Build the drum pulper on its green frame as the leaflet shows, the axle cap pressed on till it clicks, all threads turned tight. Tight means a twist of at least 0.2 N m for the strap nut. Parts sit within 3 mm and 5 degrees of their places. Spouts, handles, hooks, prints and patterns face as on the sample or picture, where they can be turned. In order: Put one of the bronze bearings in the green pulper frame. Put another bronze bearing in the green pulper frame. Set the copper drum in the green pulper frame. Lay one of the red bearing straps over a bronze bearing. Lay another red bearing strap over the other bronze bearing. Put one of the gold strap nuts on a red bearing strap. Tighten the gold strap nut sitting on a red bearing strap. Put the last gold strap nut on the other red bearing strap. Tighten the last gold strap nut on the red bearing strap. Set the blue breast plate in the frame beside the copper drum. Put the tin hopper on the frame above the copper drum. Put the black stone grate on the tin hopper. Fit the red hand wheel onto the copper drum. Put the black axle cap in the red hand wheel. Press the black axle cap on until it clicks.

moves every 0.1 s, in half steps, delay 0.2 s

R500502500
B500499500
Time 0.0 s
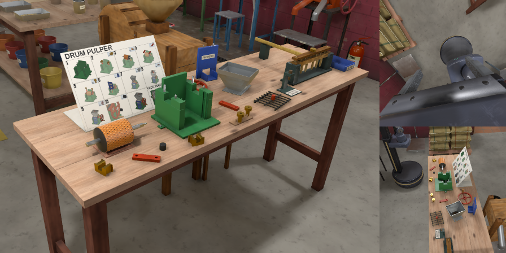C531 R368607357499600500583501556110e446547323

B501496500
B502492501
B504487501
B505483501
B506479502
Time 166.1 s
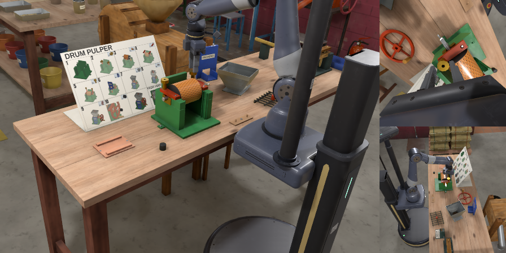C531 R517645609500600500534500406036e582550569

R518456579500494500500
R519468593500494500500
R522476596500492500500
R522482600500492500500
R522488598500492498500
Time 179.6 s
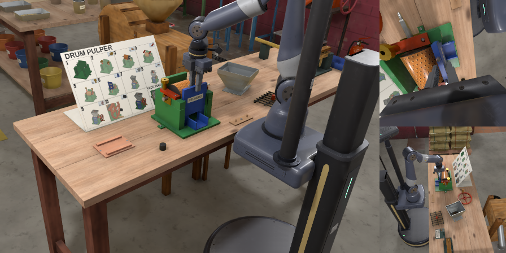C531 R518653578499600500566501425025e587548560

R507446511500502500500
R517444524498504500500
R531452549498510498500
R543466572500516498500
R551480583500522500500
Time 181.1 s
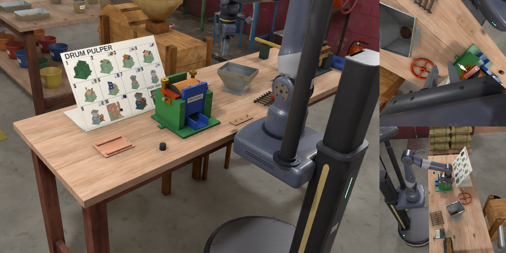C531 R549637630499600499512499401026e596547565

R553516589502534498500
R551520587502534500500
R553522589502536500500
R551522587500534498500
R551528585500532498500
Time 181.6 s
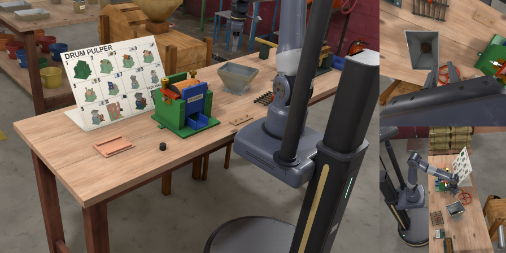C531 R564641657499600500475500403026e593551583

R549536584502528500500
R546542576502522500500
R536548561502514500500
R524550540502506500500
R510542519
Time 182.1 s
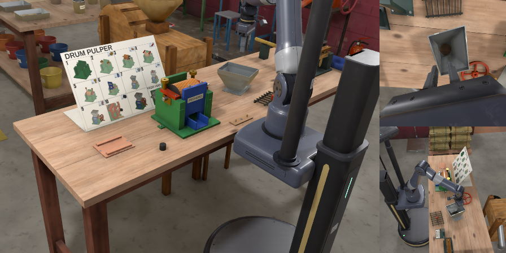C531 R577651678500600499453499412026e593560602

R503532508
hold
hold
hold
R500502498
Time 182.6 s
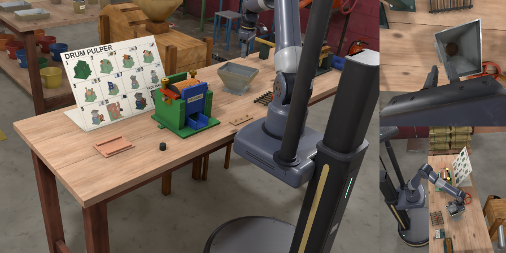C531 R578658681500600500453500412026e593562606

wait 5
R500502500
hold
hold
R500510500500502500500
R500522502
R500534502
R500540502
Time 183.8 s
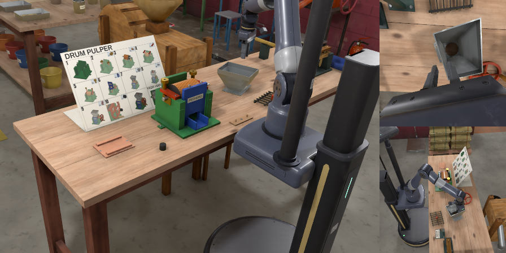C531 R578660681500600500452500412026e593563607

R500540500500502500500
R502538500
R502532500
R500530500
R500520500
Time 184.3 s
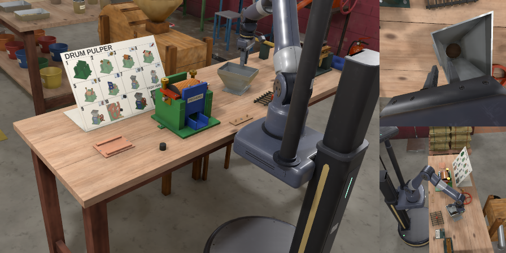C531 R578669681500600500451500413026e592565610

R500514498
hold
hold
R500502500500500500474
hold
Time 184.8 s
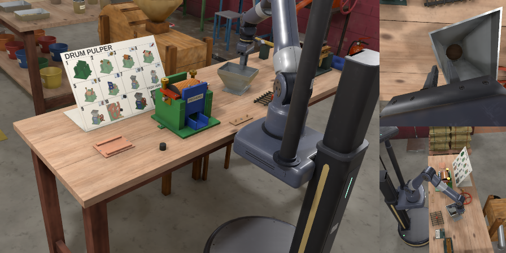C531 R578673681500600500451500413026e592567612

hold
hold
hold
hold
hold
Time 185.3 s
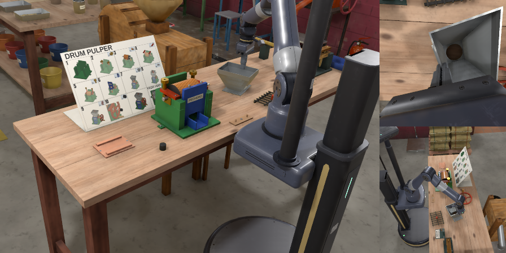C531 R578673681500600500451500413002e592567612

hold
R500488498
R500470496500498500500
R495444488500492500500
R486426477500484500500
R476422464500468500500
R471424455498452500500
R473438454498444500500
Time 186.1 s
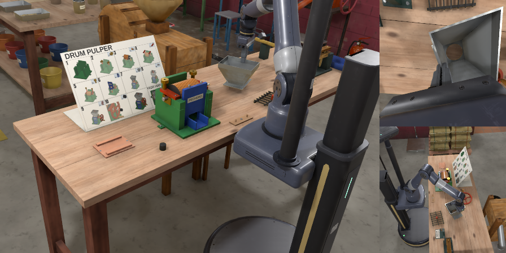C531 R576662679500600500457500410002e592563606

R474450458498440500500
R478462462498442500500
R478466466500442502500
R478466464500440502500
R476468464498442500500
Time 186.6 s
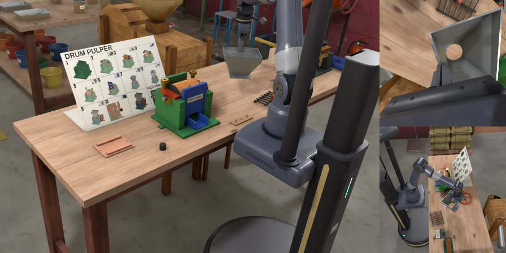C531 R569646667501600500506500400002e592555592

R476470464498442500500
R478472462498442500500
R478472460500440500500
R476474462498442500500
R476476462498442500500
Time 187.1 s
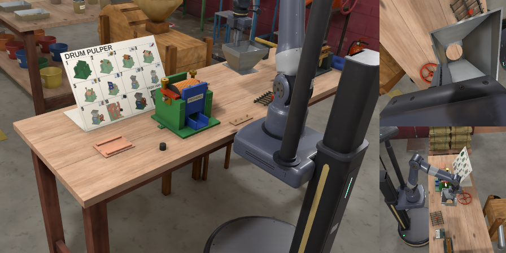C531 R563637658500600500559500419002e593551582

R474476460498440500500
R476476460498442500500
R476478460500442500500
R476480458500442500500
R474480458498440500500
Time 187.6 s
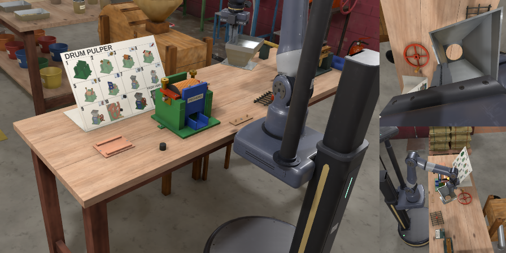C531 R556629647500600500593500463002e594549574

R474480458498440500500
R474480458500440500500
R476482458500442500500
R474484458498442500500
R473484456498440500500
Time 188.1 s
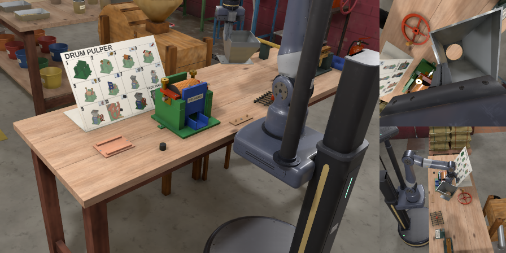C531 R549623634500600501597500523002e596547565

R473486456500440500500
R474488458500442500500
R471486457500442500500
R471488457500440500500
R473490456500440500500
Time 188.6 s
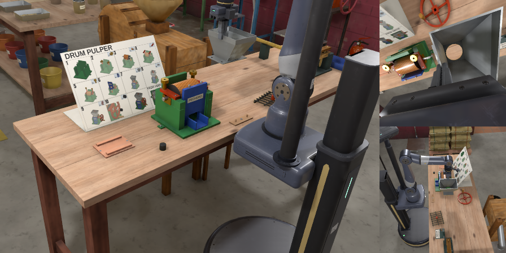C531 R542619624500600500574500567002e598547561

R473490456498442500500
R473490456498442500500
R473492456500442500500
R473494456500442500500
R471496457500440500500
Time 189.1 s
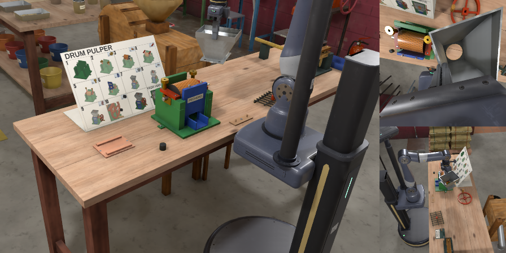C531 R534616611500600499521501598002e600546558

R471496457500442500500
R469496453500442500500
R466500447500442500500
R461506438500444500500
R455514430500448500500
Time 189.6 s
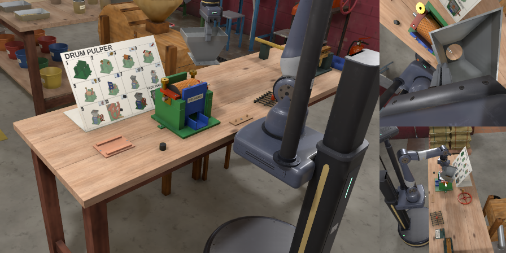C531 R527615599500600500471500596002e599546557

R460528438500462500500
R469540451498476502500
R483538474498490502500
R495528490
R500516498500500500500
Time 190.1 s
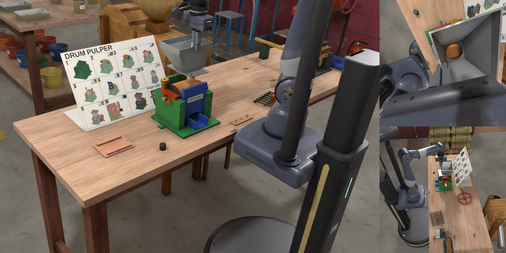C531 R516620582500600500435500576002e596547557

hold
hold
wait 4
R500506500502500502500
R500510500502500504500
R502514500
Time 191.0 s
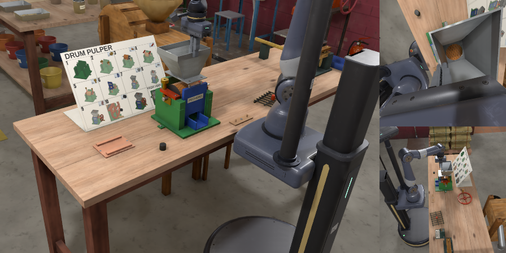C531 R515624581500600499434501575002e594547558

R502516500500500502500
R500516500
R500514500
R500512502
R500510502
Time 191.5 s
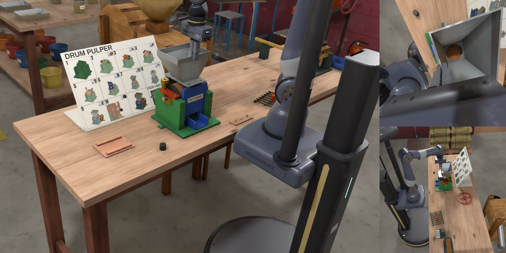C531 R516627581499600500434499575002e595547558

R500508500
R502506500
hold
hold
R500504500
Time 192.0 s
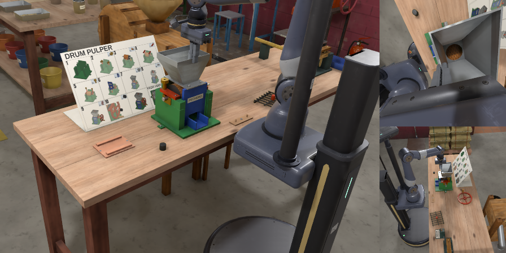C531 R515629581499600500434499575002e594547558

hold
hold
R500504500500500500518
hold
hold
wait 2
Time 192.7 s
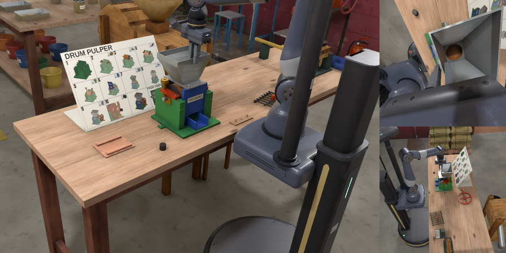C531 R515630581499600500434499575020e594547558

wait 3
R502488500
R502474500500500500520
R502458502
R502446504
R515448509
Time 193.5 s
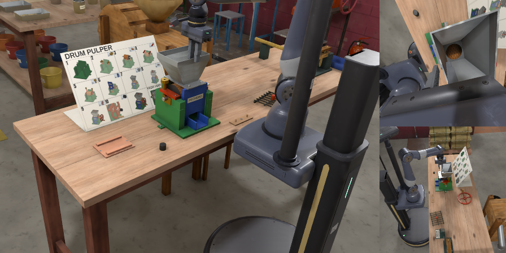C531 R516627581499600500434499575020e595547558

R530458515500502500500
R551482531500504500500
R571508543500504500500
R583528550500506500500
R586536552500508500500
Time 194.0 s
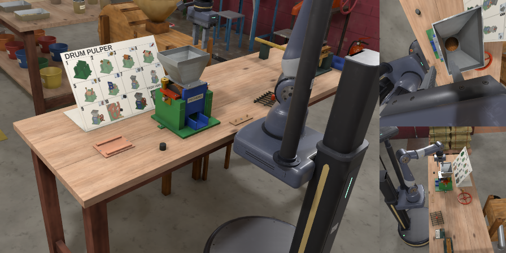C531 R522615585498600500435499576040e602546556

R586542554500510498500
R586544554502510498500
R583546550502510498500
R586548552500510498500
R584550552500510500500
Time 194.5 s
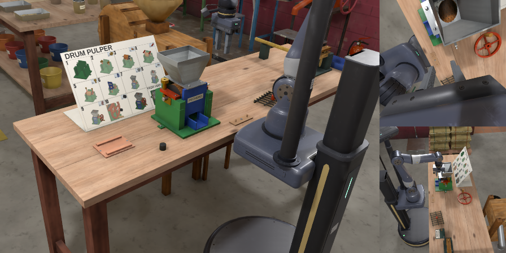C531 R544624599498600500441499581040e611547549

R582550552502510500500
R582550552502510498500
R584550552500510498500
R581552550500510498500
R582554552502510498500
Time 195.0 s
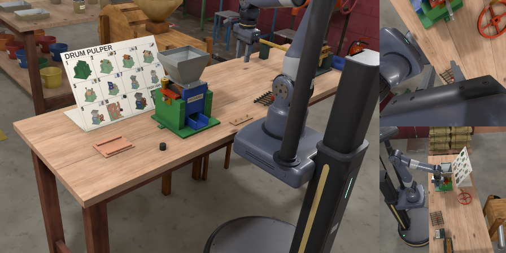C531 R567637613498600500449499586040e609547546

R582556552502510498500
R582558552502510498500
R579560550502510498500
R577562548500510498500
R573566547500508498500
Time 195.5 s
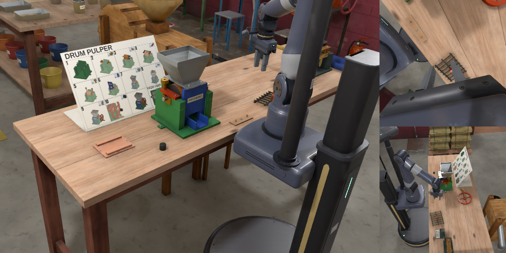C531 R591652628499600500458500591040e603547561

R567570543502506498500
R552570535
R537566524
R520552514
R507532505500502500500
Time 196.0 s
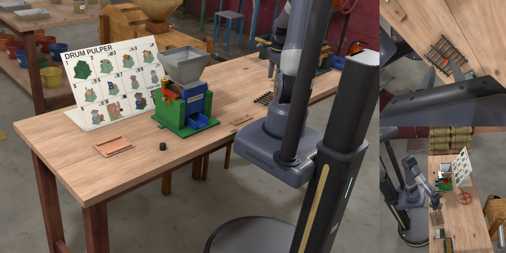C531 R607668638500600500463500593040e604549579

R500516502
hold
hold
R500502500
hold
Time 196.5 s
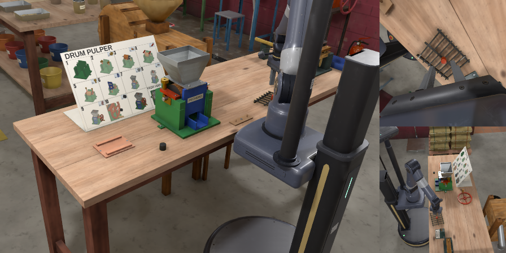C531 R609676640500600500464500593040e606552586

hold
R502512502
R502522502
R502532504
R504540504502500500500
R502542504
R500538500
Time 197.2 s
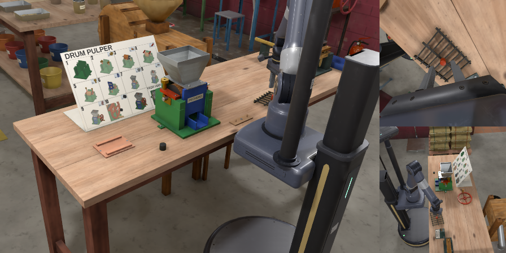C531 R610682641500600500464500593040e606554592

R500532500
R500530500
R500522500
R500514500
R500508500
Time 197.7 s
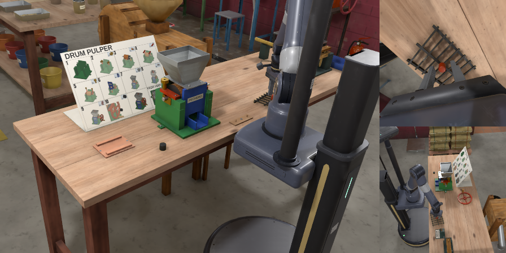C531 R610690641500600501464499593040e607557598

hold
hold
R500502500500500500460
hold
hold
hold
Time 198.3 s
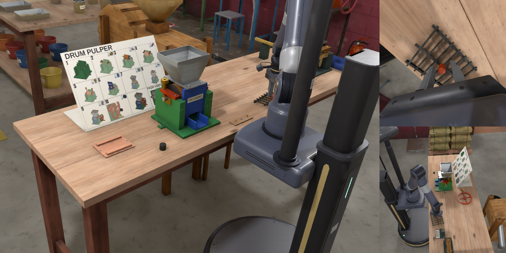C531 R610691641500600501464499593036e607558600

hold
hold
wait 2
R500488498
R500472498
R493448495
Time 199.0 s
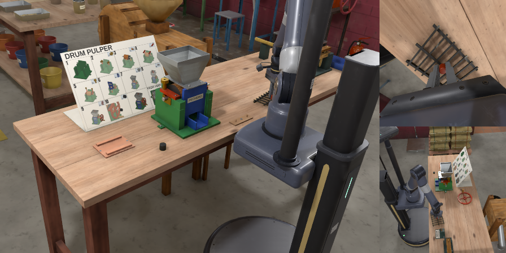C531 R610690641500600501464499593017e607558599

R483428492
R471414487500502500500
R462410482
R456412478500502500500
R449412477500504500500
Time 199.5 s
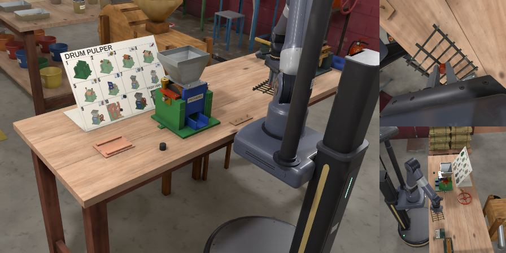C531 R604670638500600501465499594017e604550580

R445416475
R443420474498504500500
R437422472498504500500
R437426472500504500500
R432428469500504500500
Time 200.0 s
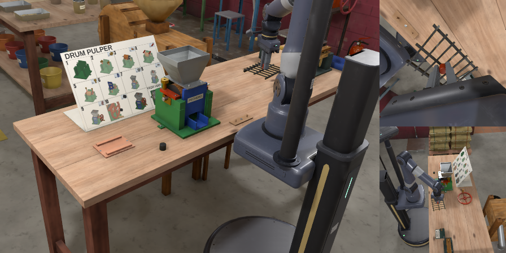C531 R591649632500600501468500595017e602547562

R428430467500504502500
R427436469500504502500
R424438467498504500500
R422442466498504500500
R418446464500504500500
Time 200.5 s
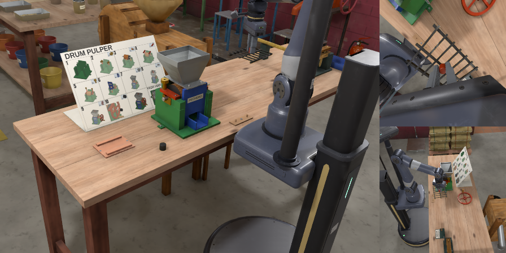C531 R572630623500600501471499596017e606547549

R416452464500504502500
R414456463500504502500
R412460463500504500500
R410464461500504500500
R408472461498504502500
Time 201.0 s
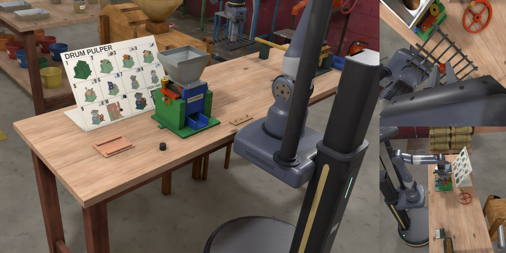C531 R548614611501600501475499597017e607546551

R405476459498504502500
R403484460500504500500
R403492460500504500500
R405502459
R407514459
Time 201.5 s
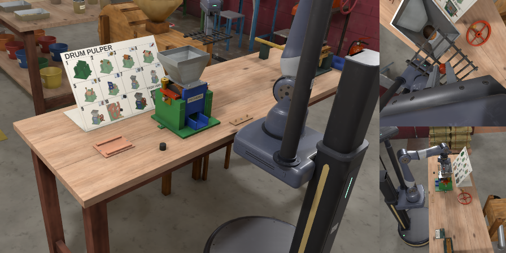C531 R525608600501600501479499598017e599546557

R426530467500502502500
R448542479
R471540491
R490528497
R500514500
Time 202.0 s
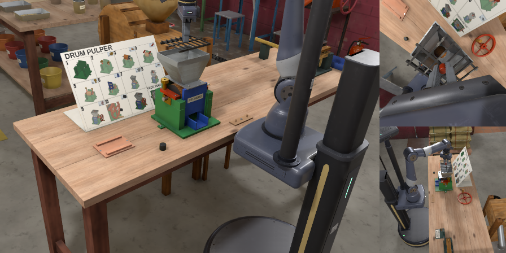C531 R506615592500600501480499598017e586548562

hold
hold
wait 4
R500504500
R500508500
R502514500498498500500
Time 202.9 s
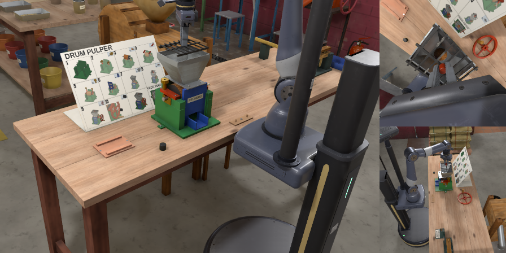C531 R505617592500600501480499598017e584549562

R502518502
R502520502
R502518502500500502500
R502516500
R502512500
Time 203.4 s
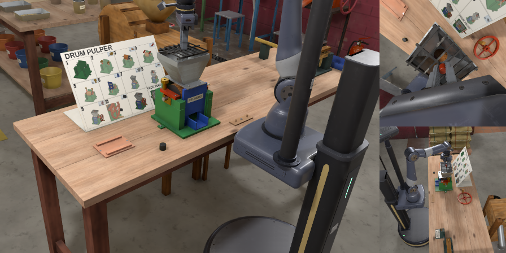C531 R505621592500600500479500598017e584549563

R500508500
R500506500
hold
hold
hold
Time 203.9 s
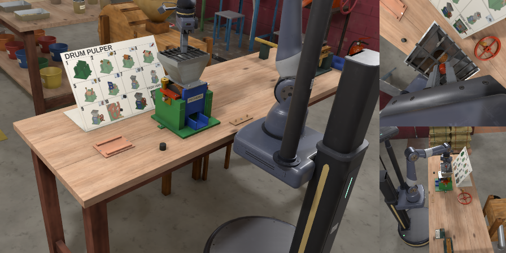C531 R505624592499600500479500598017e584549563

R502502500500500500517
hold
hold
hold
hold
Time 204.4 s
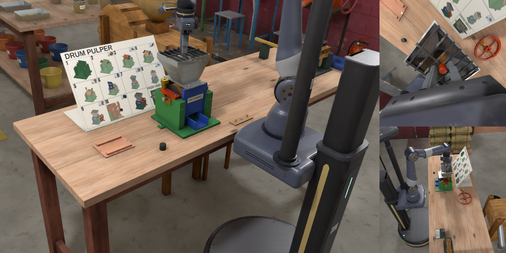C531 R505624592499600500479500598034e584549563

hold
R500490502
R500474502
R502454504
R503444512
R506452538498496502500
R507468566494490503500
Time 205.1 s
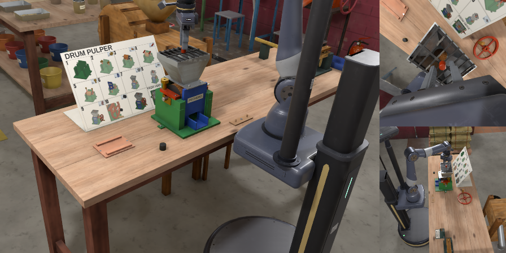C531 R506616592499600500479500598034e585549562

R509492586492486505500
R508514598491480509500
R508532598491478511500
R508546596491476513500
R507558588491476513500
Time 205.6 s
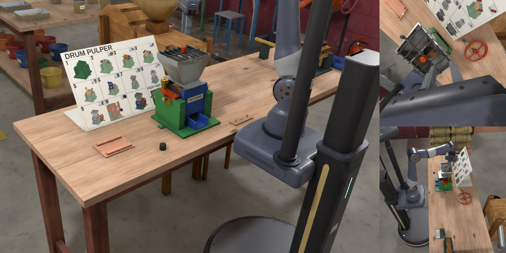C531 R507611610495600494469504595034e582550569

R508564582491476513500
R506572576491476515500
R505576570491476515500
R505584566491476515500
R504586560493476515500
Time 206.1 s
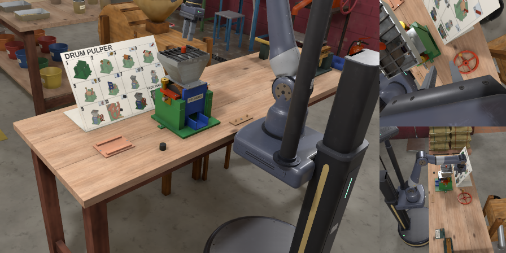C531 R508629636485597482446507584034e574558588

R504592556494476517500
R503596550494478517500
R504598544496480517500
R504598538497484514500
R503586526499490508500
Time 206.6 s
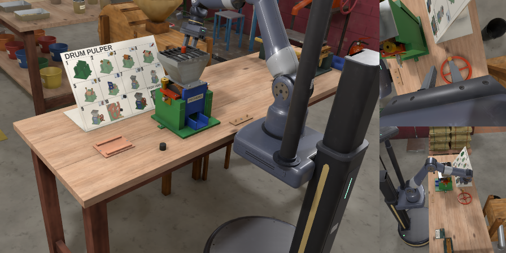C531 R509650650477593472430504571034e570567602

R502574518498494504500
R501554510
R500534504
hold
R502506498
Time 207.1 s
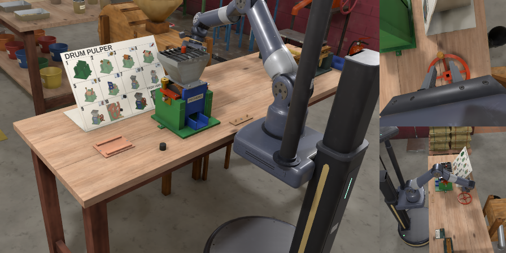C531 R510673657473590467423500564034e566579614

hold
hold
hold
R502508500
R502518500
R504532500500498502500
